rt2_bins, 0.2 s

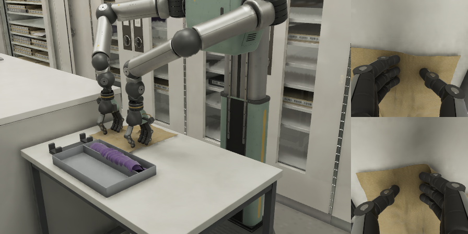R 419 -348 18, 0 0 -100, -100 1 0, 36, tips 0 -28 145, 23 26 147, 0 26 147, -23 26 147. L 421 -143 18, 0 -1 -100, 100 0 0, 35, tips 0 28 145, 23 -26 146, 0 -25 146, -23 -25 146. Base. Camera 1324 1040 662, -65 -68 -34, -72 69 -2

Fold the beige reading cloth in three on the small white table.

0 128 128 128 128 128 128 201 128 130 128 128 125 128 128 125 128 128 125 128 128 128 128 128 128 128 200 128 126 128 128 130 127 128 129 128 128 130 128 128 128 128
